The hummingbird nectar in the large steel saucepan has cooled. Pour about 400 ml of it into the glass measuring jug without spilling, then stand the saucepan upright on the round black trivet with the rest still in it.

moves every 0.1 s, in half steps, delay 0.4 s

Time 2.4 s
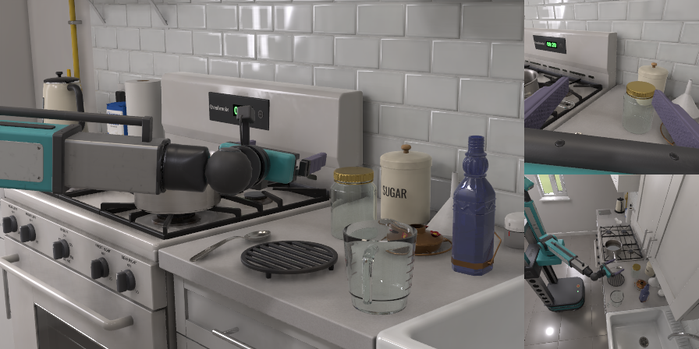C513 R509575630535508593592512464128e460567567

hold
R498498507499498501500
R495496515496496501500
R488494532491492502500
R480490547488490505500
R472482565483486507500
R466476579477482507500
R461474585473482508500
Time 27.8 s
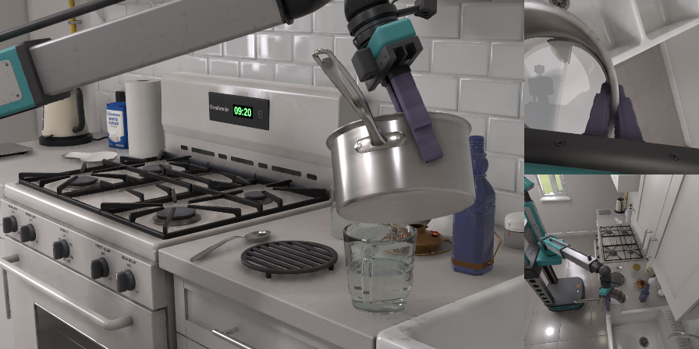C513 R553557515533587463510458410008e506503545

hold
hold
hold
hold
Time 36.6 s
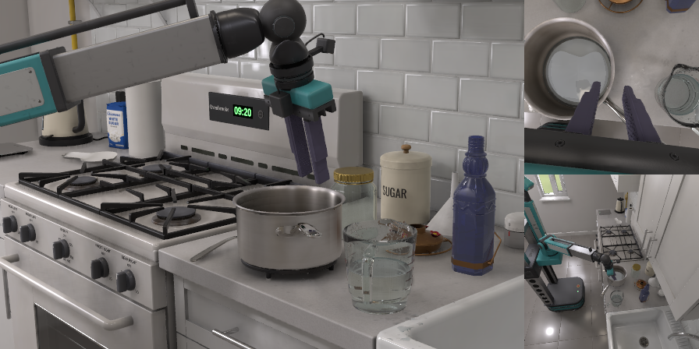C513 R519581594518595525558510419034e483520577

R514568519
R515560516
R511548512
R508538509
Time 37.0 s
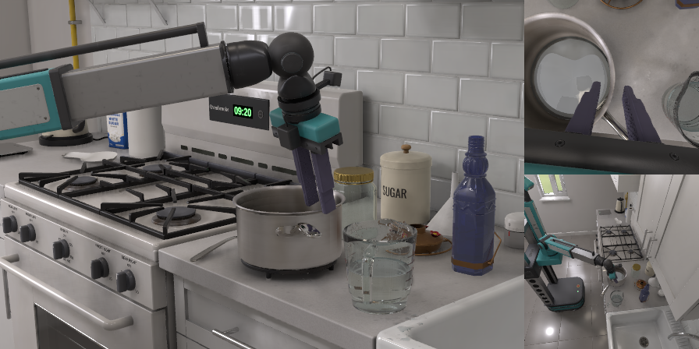C513 R522595597518595525558510419034e485532580

R504524507
R502514506
hold
hold
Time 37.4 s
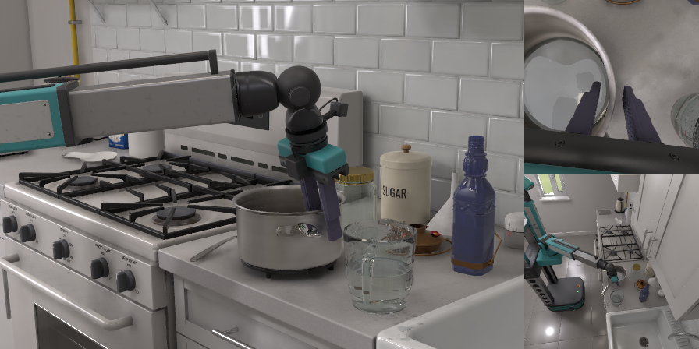C513 R525608601518595525558510419034e488543583

R500500500500500500466
hold
hold
hold
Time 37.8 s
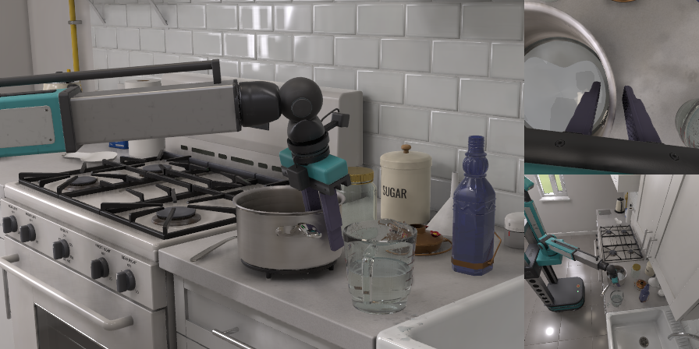C513 R526611602518595525558510419034e488546584

hold
hold
hold
R499496501
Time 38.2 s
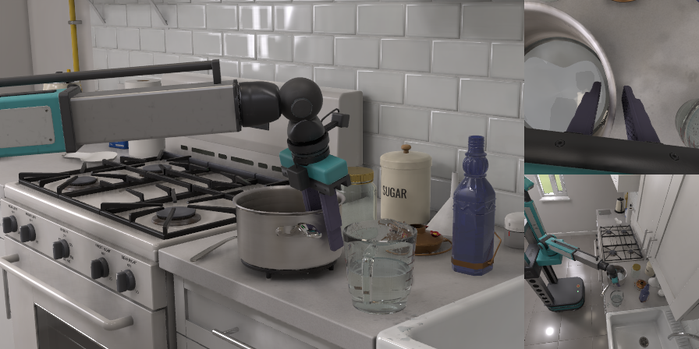C513 R526611602518595525558510419022e488546584

R499494501
R499486501
R499480501
R499470501
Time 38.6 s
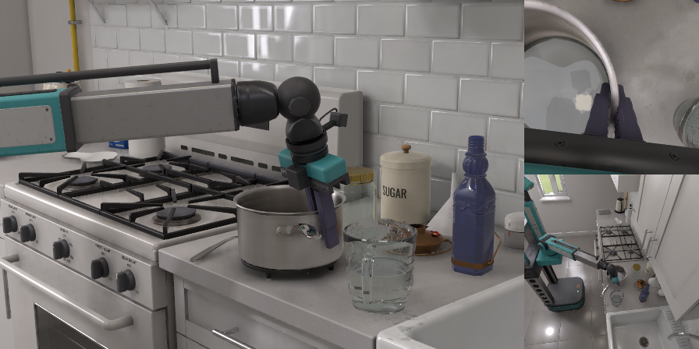C513 R526611602520595523558507419008e487546585

R496462501
R496450501509500508500
R497454500511500509500
R496464501
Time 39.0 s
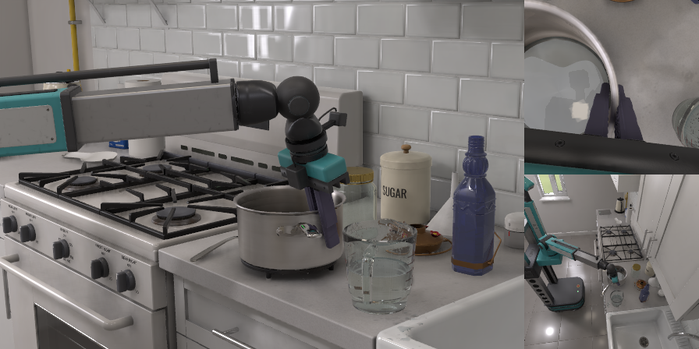C513 R526611602520595522558506419008e487545585

R494476500
R496482501
R496486501508500506500
R496488501509500508500
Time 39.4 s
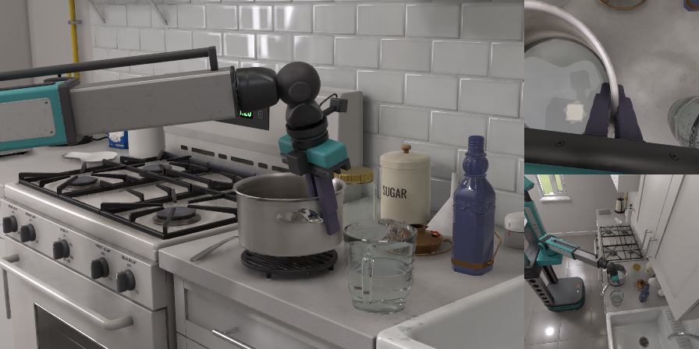C513 R526604602519595524559508419008e488540584

hold
hold
R497488500507502507500
hold
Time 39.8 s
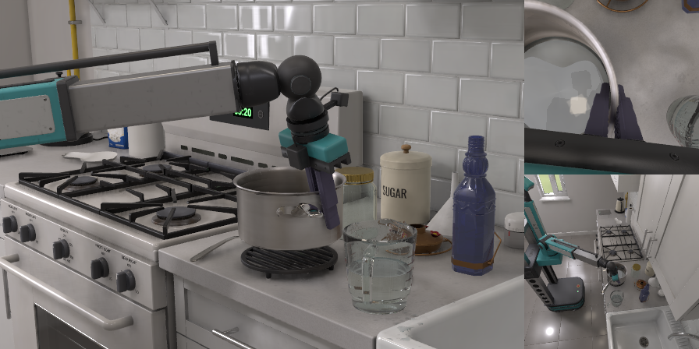C513 R526603602519595524559509419008e488538584

hold
R496482498
R496474496
R498462491
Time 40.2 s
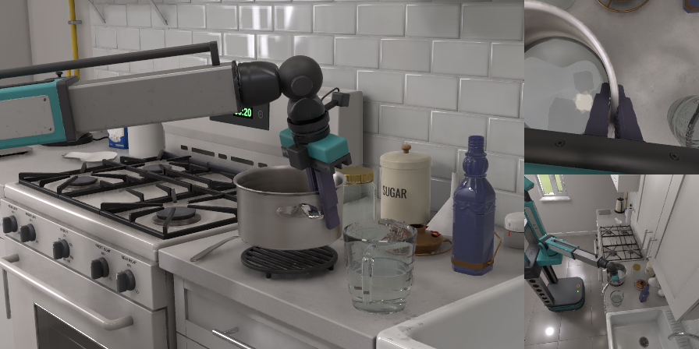C513 R526602602519595525558510419008e488538584

R497450487508502506500
R500438482507504507500
R502428475505506506500
R506422465504508504500
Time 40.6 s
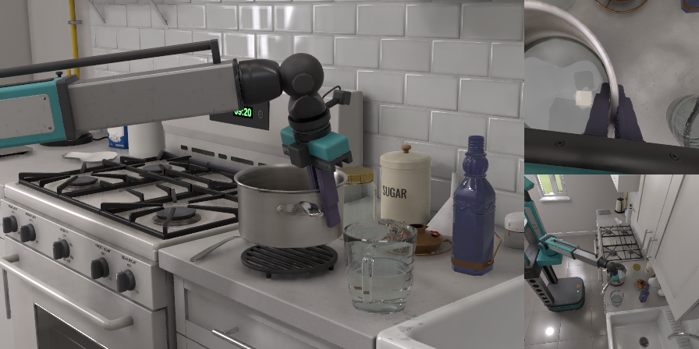C513 R527601601518595525558510419008e489537583

R508422455504510504500
R513424443503510503500
R517432432501512501500
R520444420499514501500
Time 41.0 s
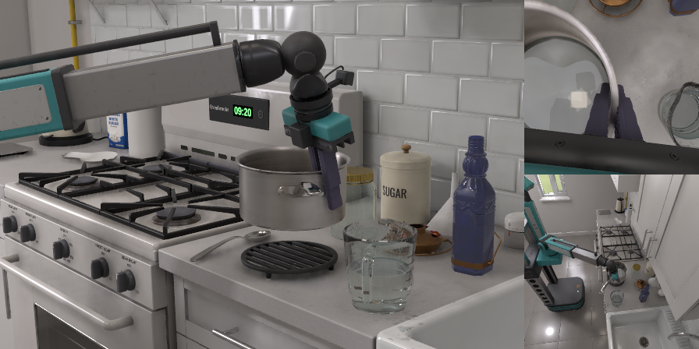C513 R527591597518595524556510418008e490528580

R522454413497514500500
R524462404496516501500
R524468401496518501500
R526470400494518500500
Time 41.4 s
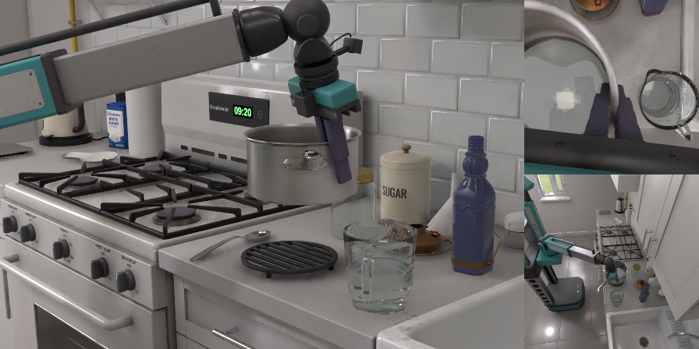C513 R531578586522595520550507414008e491516573

R526470400494516500500
R523470399494518500500
R524470401494518500500
R524468404494518500500
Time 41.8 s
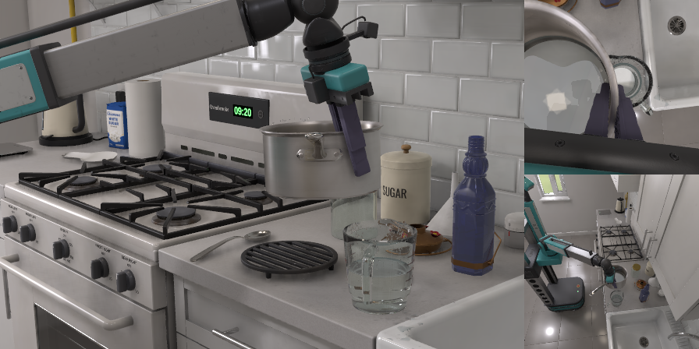C513 R536572566526596510540499408008e494511562

R521468406496516501500
R519468413493514501500
R519470419492514499500
R517472434490512501500
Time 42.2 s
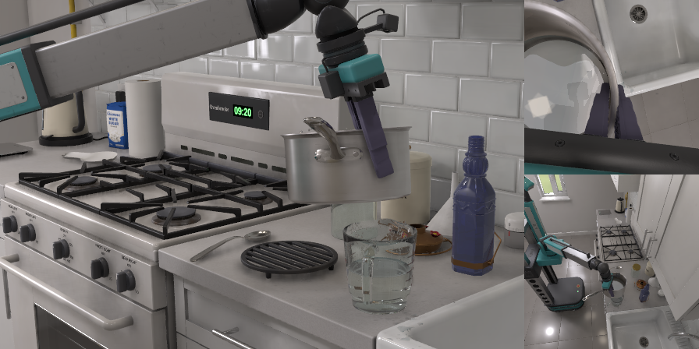C513 R542568545530595497528488405008e497507551

R513472446490510501500
R511474461487506501500
R507474472486504499500
R504478489486502499500
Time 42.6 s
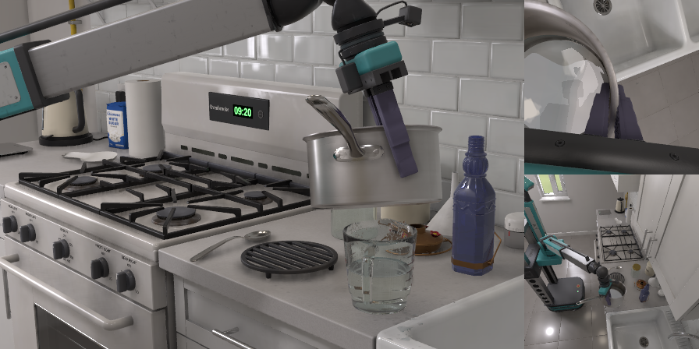C513 R548564526531594483517477404008e502505543

R500480497486502499500
R498482507487500501500
R497484508489500502500
R495486510493500501500
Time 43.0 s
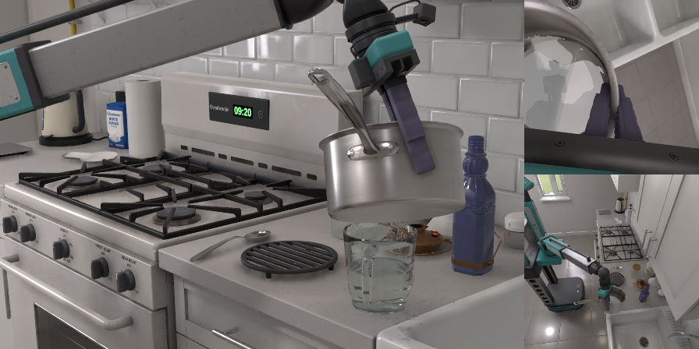C513 R551561516531590468511463408008e505504544

R495488510497500500500
R494488508500500500500
R495488507
R497490505503500500500
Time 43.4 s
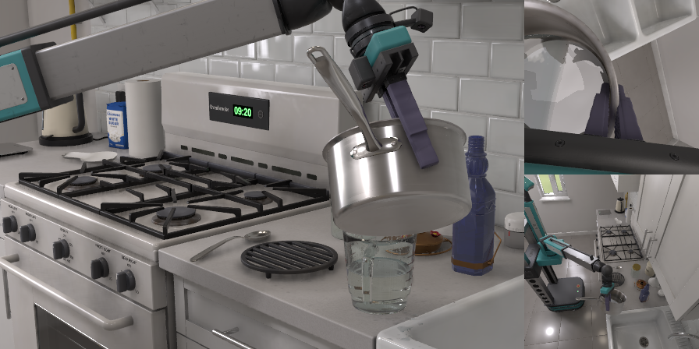C513 R552559516532583455510450414008e505507551

hold
hold
hold
hold
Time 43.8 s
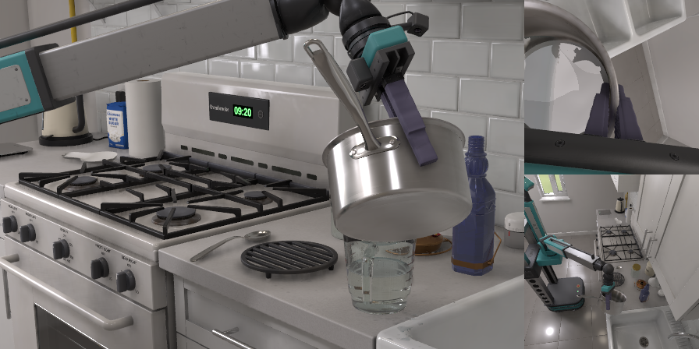C513 R552559517533580450509445417008e504508555

R494490502506500500500
hold
hold
hold
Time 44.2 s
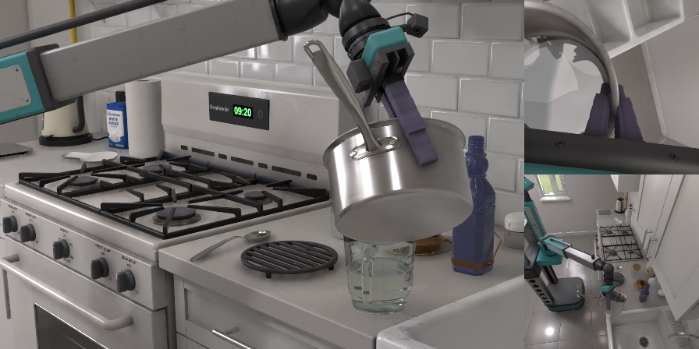C513 R552559517533580450509444417008e504509556

hold
hold
hold
hold
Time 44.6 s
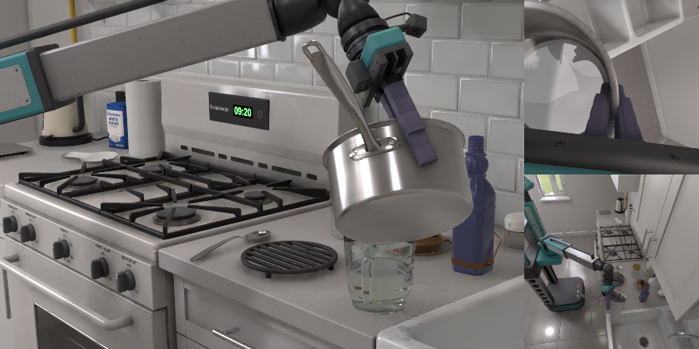C513 R552559517534580450509444418008e504509555

R495486507501500501500
R495484510496500501500
R495482515490500501500
R495482518490500501500
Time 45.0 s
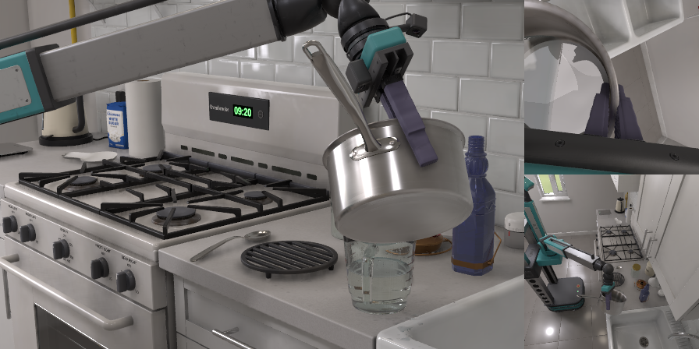C513 R552559517534580450509444417008e504509555

R495480518489500499500
R493476517487500501500
R493476519487500501500
R494476521487500501500
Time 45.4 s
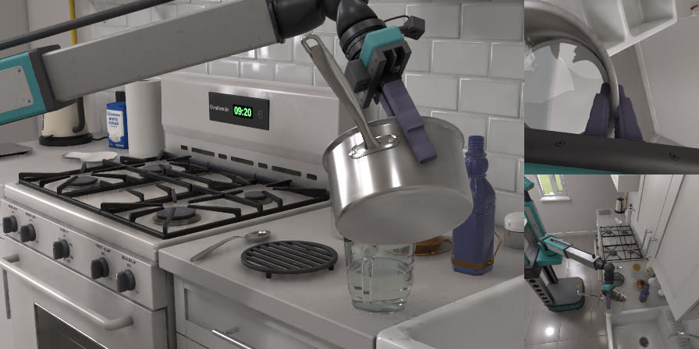C513 R552558518534576444508439421008e503510560

R496478522486498499500
R493478522484500500500
R493478522484500500500
R494478524486500502500
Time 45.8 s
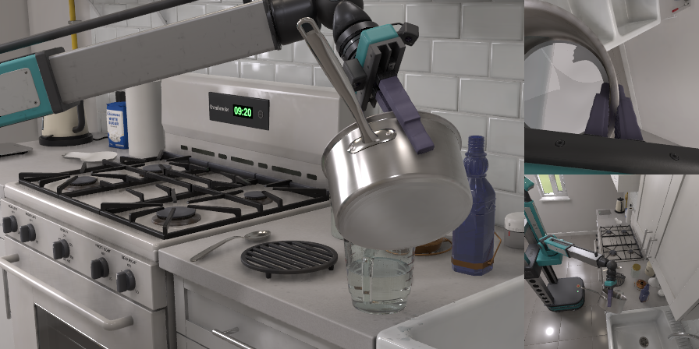C513 R551555521534568435508429430008e502513568

R495482518490500501500
R495484512493500501500
R495486510
R495488507499500501500
